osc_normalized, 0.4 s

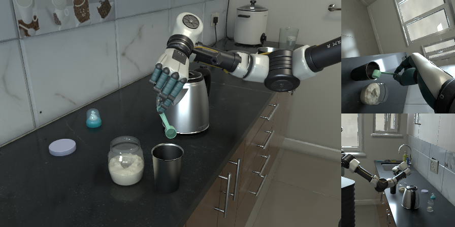R 521 -334 201, 52 15 -84, 12 96 25, 0, tips 17 41 124, 18 53 125, 7 45 63, -10 43 56, -22 41 51. Camera 685 302 488, -26 -87 -42, -96 28 1

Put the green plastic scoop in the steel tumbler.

[0.000, 0.036, -0.028, 0.018, -0.004, 0.021, 1.00, 0.000, 0.000, 0.000, 0.000, 0.000, 0.000, 0.000, 0.000, 0.000, 0.000, 0.000, 0.000, 0.000, 0.000, 0.000]
